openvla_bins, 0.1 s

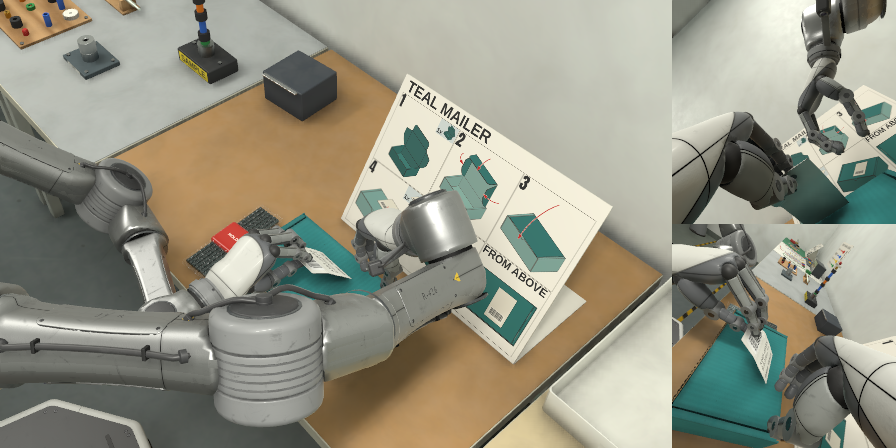R 63 74 1146, 0 68 73, -46 -65 60, 30, tips 15 28 134, 25 74 135, 7 73 136, -12 74 131. L -56 53 1165, 63 -7 77, -39 83 40, 0, tips 18 -44 134, 25 -56 135, 7 -57 136, -11 -52 130. Base. Camera 1047, 0 -67 -74

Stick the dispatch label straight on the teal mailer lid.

128 128 128 128 128 128 74 128 128 128 128 128 128 128 128 128 128 128 128 126 134 132 128 128 128 0 127 128 128 128 128 128 128 128 128 128 128 128 128 128 128
